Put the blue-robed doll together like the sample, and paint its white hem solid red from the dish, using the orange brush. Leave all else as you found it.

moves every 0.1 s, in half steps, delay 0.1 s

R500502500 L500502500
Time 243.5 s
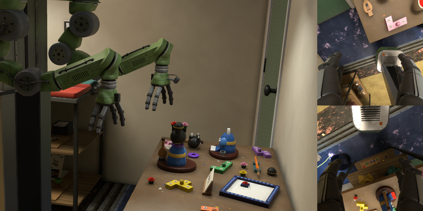C514 R456621630500600500553500585126t518426647i518574647m482574647r482426647e383583632 L506616707500600500447500415126t518574647i518426647m482426647r482574647e434580714

hold
hold
hold
hold
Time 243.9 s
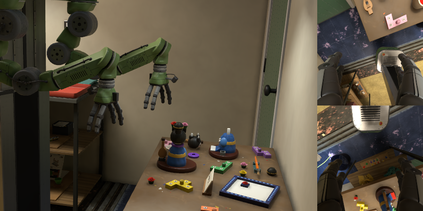C514 R454621631500600500553500585126t518426647i518574647m482574647r482426647e382583632 L504615708500600500447500415126t518574647i518426647m482426647r482574647e433580715

hold
hold
hold
hold
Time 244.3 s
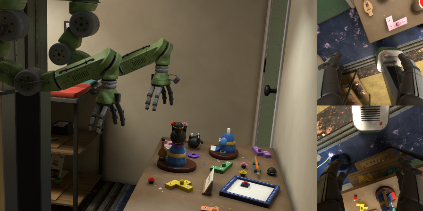C514 R456621631500600500553500585126t518426647i518574647m482574647r482426647e383583632 L506616707500600500447500415126t518574647i518426647m482426647r482574647e434580714

R496504498 L497502501500502500500
R499516497t500506500i500494500m500494500r500506500 L501508518500514500500
R502530496t500512500i500489500m500489500r500511500 L506518536500530500500
R503532497t500511500i500489500m500489500r500511500 L510526555500552500500
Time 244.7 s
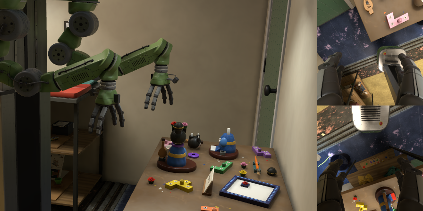C514 R456623631500600500553500585124t518430647i518570647m482570647r482430647e383584632 L506617711500600500441500419126t518574647i518426647m482426647r482574647e434581715

R503528499t500509499i500490499m500490499r500510499 L509532572500572500500
R502518496t500506500i500489500m500489500r500511500 L508532574502584501500e507522514
Rt500505500i500489500m500489500r500511500 L507530571503590499500e503510512
Rt500505500i500488500m500488500r500512500 L507528567501592498500e505508513
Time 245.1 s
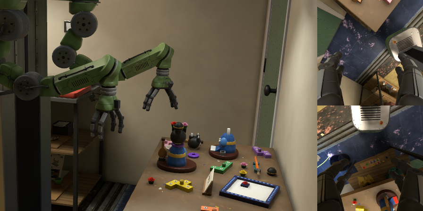C514 R456628630500600500553500585097t518442647i518555647m482555647r482445647e382587632 L508623725500600500407500463126t518574647i518426647m482426647r482574647e436587717

Rt500507500i500489497m500489497r500511497e500498500 L503526565500592500500e509510515
Rt500508500i500489492m500489492r500511492 L500524562503592499500e505506513
Rt500508500i500487486m500487486r500513486 L498528556503592499500e501502512
Rt500509496i500488487m500488487r500512487e500496500 L496530553503592499500e501508512
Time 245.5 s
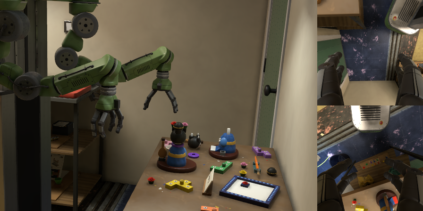C514 R456627631500600500553500585076t518450647i518541643m482541643r482459643e382587632 L508628738500600499402500521126t518574647i518426647m482426647r482574647e437588720

Rt500509492i500496493m500496493r500504493 L492530551500592500500
Rt500509490i500497497m500497497r500503497 L485532548500592500500
Rt500511489i500501500m500501500r500499500 L479532545503592499500
Rt500509497i500495497m500495497r500505497 L469536539503592499500
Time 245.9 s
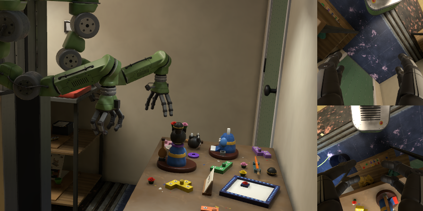C514 R456627630500600500553500585051t518464637i518531631m482531631r482469631e382587632 L506635752500600499445501583126t518574647i518426647m482426647r482574647e438592723

Rt500497501i500499499m500499499r500501499 L461538533502592501500
Rt500499498 L453538527500592500500
Rt500502495i500501501m500501501r500499501 L447538520500592500500
Rt500504498i500494499m500494499r500506499 L441540513502590501500
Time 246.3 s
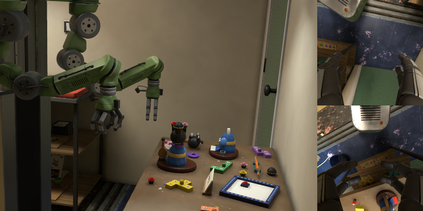C514 R456627631500600500553500585046t518467634i518529630m482529630r482471630e382587632 L496643759500600499511501599126t518574647i518426647m482426647r482574647e433600723

Rt500508498i500487496m500487496r500513496 L435542508503590499500
Rt500499499i500501500m500501500r500499500 L428550502502590501500
R501504498t500499499i500506502m500506502r500494502 L426554499502582501500
L436550495500558500500
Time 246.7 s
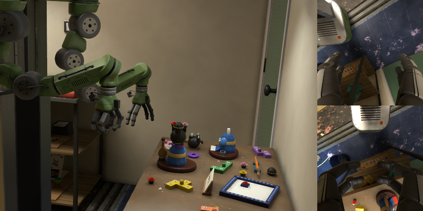C514 R456627630500600500553500585037t518471631i518524629m482524629r482476629e382587632 L482652761500600500570500571126t518574647i518426647m482426647r482574647e422608718

L451542491500532500500
L475526493502514501500
hold
L500504496
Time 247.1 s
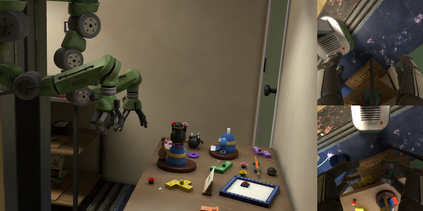C514 R456627631500600500553500585043t518470631i518529631m482529631r482471631e382587632 L473659760501600500584499555126t518574647i518426647m482426647r482574647e414611712

hold
hold
hold
R502504496
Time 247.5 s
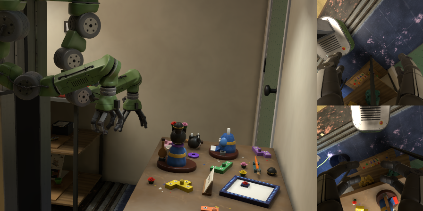C514 R456628630500600500553500585043t518470631i518529631m482529631r482471631e382587632 L473659760500600500584499554126t518574647i518426647m482426647r482574647e414611712

R502506496 L502502496
hold
R502504496
L501502498
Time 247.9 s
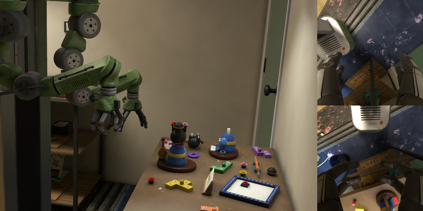C514 R456628630500600500553500585043t518470631i518529631m482529631r482471631e382587632 L473659760500600500584500555126t518574647i518426647m482426647r482574647e414611712

hold
B501500502
B502500509
B505501519
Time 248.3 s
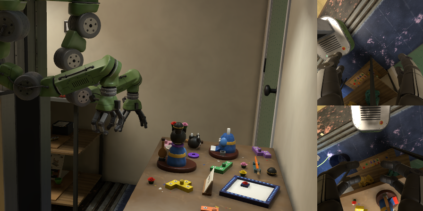C514 R456628631500600500553500585043t518470631i518529631m482529631r482471631e383587632 L473659760500600500583499555126t518574647i518426647m482426647r482574647e414611712

B507501530
R502504496 B510500539
B511500548
B512502558
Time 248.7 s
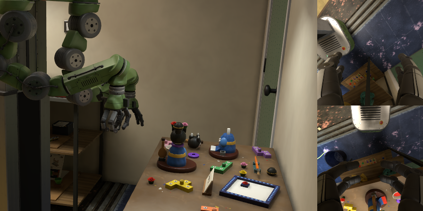C514 R465628638500600500544500590043t518470631i518529631m482529631r482471631e390587631 L468660769500600500577500563126t518574647i518426647m482426647r482574647e414611714

B513503566
L502502501 B513504572
B513504577
B514505580
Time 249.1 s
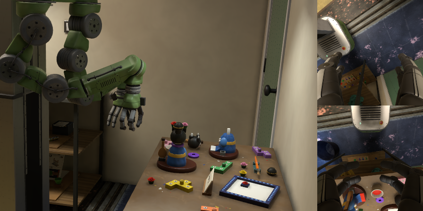C514 R480629652500600501525499597043t518470631i518529631m482529631r482471631e406587633 L457659781500600501563499577126t518574647i518426647m482426647r482574647e414611719

B514505581
B514505580
L496496494500500500500 B517504579
B516503574
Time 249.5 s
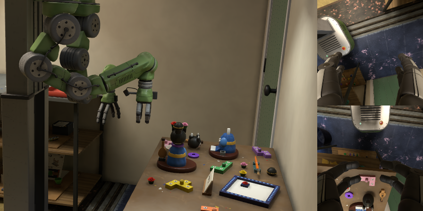C514 R491628680500600499501501600043t518470631i518529631m482529631r482471631e422587639 L438661799500600499543501590126t518574647i518426647m482426647r482574647e411611724

L491492485 B513502566
B511501558
B509502549
L498504504 B508502542
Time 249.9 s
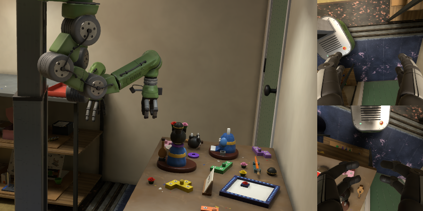C514 R494628697500600500482500598043t518470631i518529631m482529631r482471631e435587646 L420659804500600500525500597126t518574647i518426647m482426647r482574647e408611726

B508501533
B505501521
B502501509
hold
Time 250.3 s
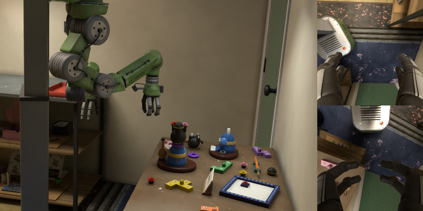C514 R496628708500600500473500596043t518470631i518529631m482529631r482471631e442587651 L412660807500600500516500599126t518574647i518426647m482426647r482574647e406611729

hold
hold
hold
hold
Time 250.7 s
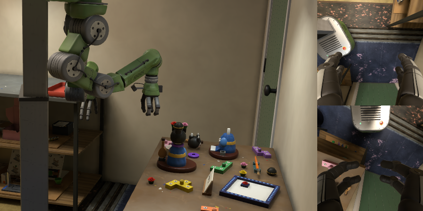C514 R495628707500600500473500596043t518470631i518529631m482529631r482471631e442587651 L412659807500600500516500599126t518574647i518426647m482426647r482574647e406611729

hold
hold
hold
hold
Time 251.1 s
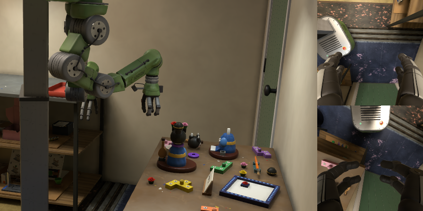C514 R496628707500600500473500596043t518470631i518529631m482529631r482471631e442587651 L412660807500600500517500599126t518574647i518426647m482426647r482574647e406611729

R511504476 L499500497
R529508456500498500500
R543512436500496500500
R551514422500494500500
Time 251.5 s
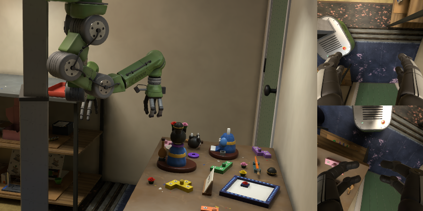C514 R500629701500600500472500596043t518470631i518529631m482529631r482471631e442587650 L412659807500600500516500599126t518574647i518426647m482426647r482574647e406611729

R558516412500494500500
R560518409500492500500
R561518409499492497500
R562516412499492497500
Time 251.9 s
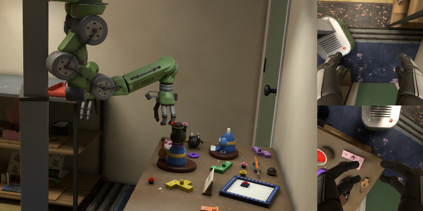C514 R513632683499600501467499594043t518470631i518529631m482529631r482471631e444587648 L412659807500600500517500599126t518574647i518426647m482426647r482574647e406611729

R563516410498492499500
R561516409498492499500e551492499
R561516409499492497500e554492496
R561516409499492497500e558494494
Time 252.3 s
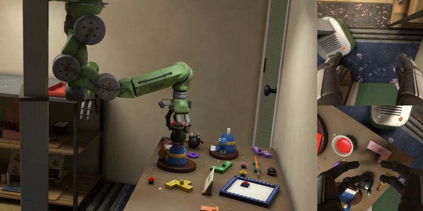C514 R527636664499600501462499592043t518470631i518529631m482529631r482471631e450587646 L412659807500600500517500599126t518574647i518426647m482426647r482574647e406611729

R559514415498494499500
R555512424498494499500
R541510440
R528506458
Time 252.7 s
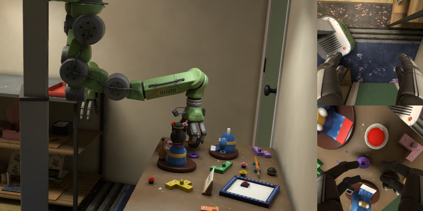C514 R539639647499600500457499590043t518470631i518529631m482529631r482471631e461586643 L412659807500600500516500599126t518574647i518426647m482426647r482574647e406611729

R513504477
hold
hold
R498500499
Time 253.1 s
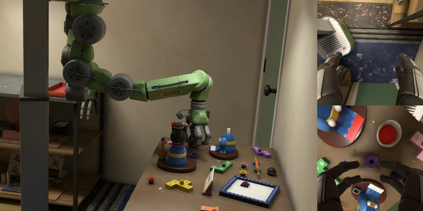C514 R542639643500600500457500590043t518470631i518529631m482529631r482471631e464586641 L412659807500600500516500599126t518574647i518426647m482426647r482574647e406611729

hold
R499502497
R497502497
R495500497
R495500497
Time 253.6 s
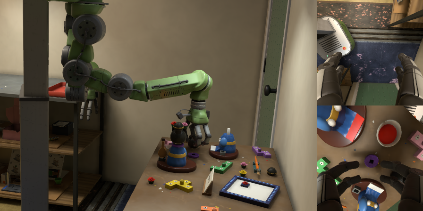C514 R542639643500600500457500590043t518470631i518529631m482529631r482471631e464586641 L412659807500600500517500599126t518574647i518426647m482426647r482574647e406611729

hold
R497502497
hold
R496508498501506498500
R497522501503520499500
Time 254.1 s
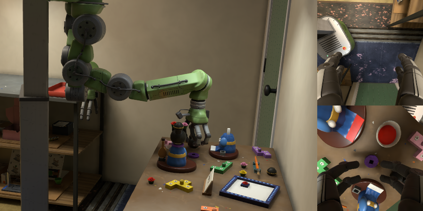C514 R542639643500600500457500590043t518470631i518529631m482529631r482471631e464586641 L412659807500600500516500599126t518574647i518426647m482426647r482574647e406611729

R497536503502528501500
R499544502500522500500
R500546500501512498500
R498544499
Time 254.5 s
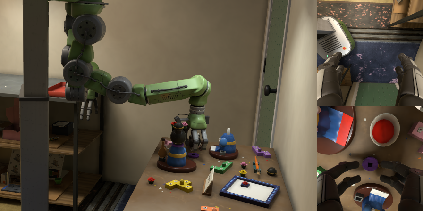C514 R542646644500600500472500596043t518470631i518529631m482529631r482471631e463589642 L412659807500600500516500599126t518574647i518426647m482426647r482574647e406611729

R496538498
R497528497
R497518497
hold
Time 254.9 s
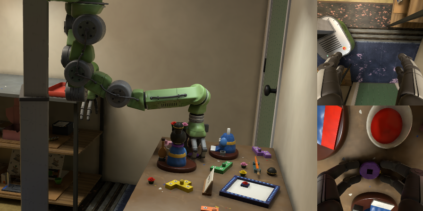C514 R542653644500600501474499596043t518471631i518529631m482529631r482471631e463593642 L412659807500600500517500599126t518574647i518426647m482426647r482574647e406611729

R497508497t500499500r500499500
hold
Rm500501500
Rt500506500i500495500m500495500r500504500
R497506497
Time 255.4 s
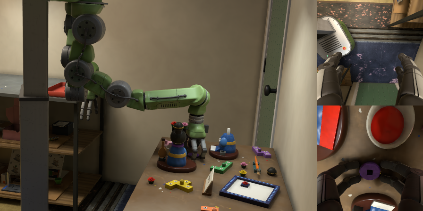C514 R542654644501600501474499596043t518471630i518529630m482529630r482471630e463593642 L412659807500600500517500599126t518574647i518426647m482426647r482574647e406611729

R497504497r500504500
Ri500496501m500495501r500504501
Ri500496501r500504501
Rt500502500i500495500m500495500r500504500
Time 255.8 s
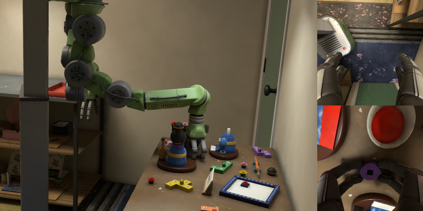C514 R542654644501600501474499596032t518476630i518524630m482523631r482476630e463593642 L412659807500600500517500599126t518574647i518426647m482426647r482574647e406611729

Rt500499500i500499500m500499500r500501500
Rt500501499i500497498m500496498r500504498
Ri500496498m500495498r500505498
Rt500502499
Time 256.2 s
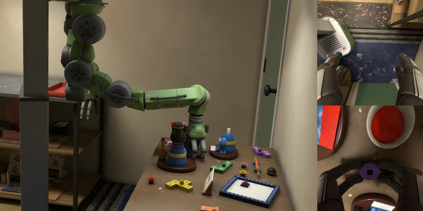C514 R542654644501600501474499596031t518476630i518522630m482522630r482477630e463593642 L412659807500600500516500599126t518574647i518426647m482426647r482574647e406611729

hold
Rm500497499
R496494498500498500500
R496476498500496500500
R503452497500488500500t500501500i500498500m500498499r500503499
R511432501500470500500
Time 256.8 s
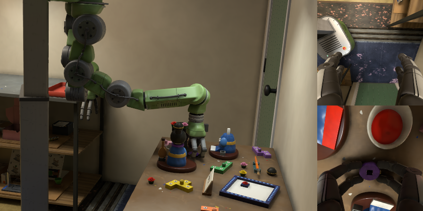C514 R542651644501600500472500596030t518476630i518522630m482521630r482477630e462592642 L412659807500600500517500599126t518574647i518426647m482426647r482574647e406611729

R524420505500450500500
R539420511500434500500i500497499e559436511 Le500504520
R554426516500426500500m500497499r500504499
R568436520502420501500t500501499i500496498
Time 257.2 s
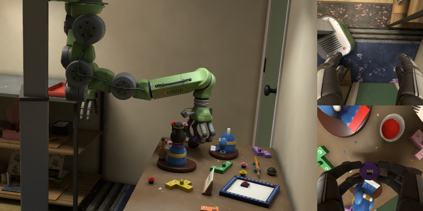C514 R547635646501600501442500581030t518476630i518522630m482521630r482477630e469583642 L412659807500600500516500599126t518574647i518426647m482426647r482574647e406611729

R576446522502418501500m500496498
R580452523501420498500
R575462523501432498500e590448524
R568474520501448498500m500497499r500505498e582460522
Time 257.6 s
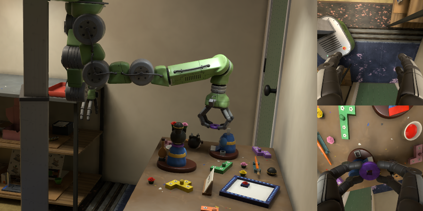C514 R564623651499600501406499534030t518476630i518522630m482521630r482477630e486568644 L412659807500600500517500599126t518574647i518426647m482426647r482574647e406611729

R552490515501466498500e568478520 Le500500520
R533508509501480498500e547494517
R516518503
R503514499501498498500
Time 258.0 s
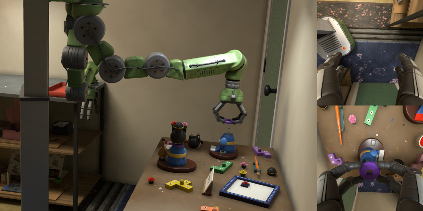C514 R576620655499600501400498505030t518476630i518522630m482521630r482477630e498563646 L412659807500600500516500599126t518574647i518426647m482426647r482574647e406611729

Ri500499500m500499500r500503499
hold
R495502496501500498500
Ri500498499m500498499
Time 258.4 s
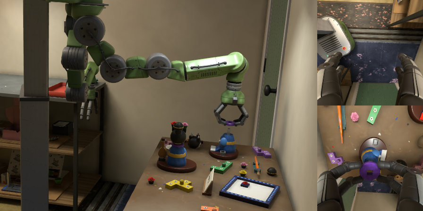C514 R577621655499600501400499504031t518476630i518523630m482522630r482477630e499564646 L412659807500600500516500599126t518574647i518426647m482426647r482574647e406611729

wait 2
R495500497
hold
R493500497
Rt500500501
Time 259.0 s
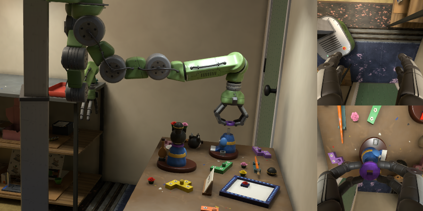C514 R577621655500600502400500504031t518476630i518523630m482522630r482477630e498564646 L412659807500600500517500599126t518574647i518426647m482426647r482574647e406611729

hold
hold
R496512498499504502500t500501499 Le501490518
R496524498498508504500
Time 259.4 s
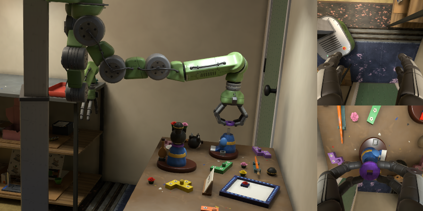C514 R577621655500600502400500504031t518476630i518523630m482522630r482477630e498564646 L412659807500600500517500599126t518574647i518426647m482426647r482574647e406611729

R496522498
R495518497
R495510497
R493510497
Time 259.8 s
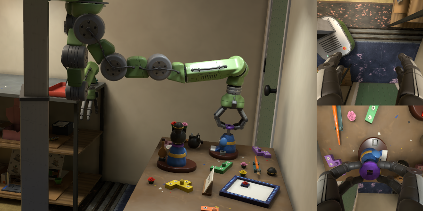C514 R577625656498600501400498508031t518476630i518523630m482522630r482477630e499565646 L412660807500600500517500599126t518574647i518426647m482426647r482574647e406610729

R495510497
R495514497
R495516496
R495518496
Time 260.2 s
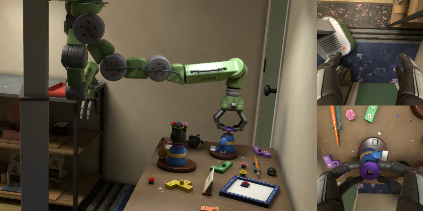C514 R577628656498600501400498508031t518476630i518523630m482522630r482477630e499566647 L412659807500600500516500599126t518574647i518426647m482426647r482574647e406610729

R495516496
R495514496
R495510497i500497499
R495506497
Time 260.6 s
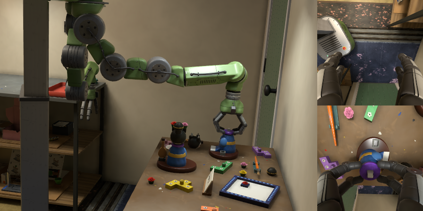C514 R577631655498600501400498508031t518476630i518523630m482522630r482477630e499568646 L412659807500600500517500599126t518574647i518426647m482426647r482574647e406610729

R495504497502500501500
hold
hold
Rt500498503i500499502m500500502r500501502
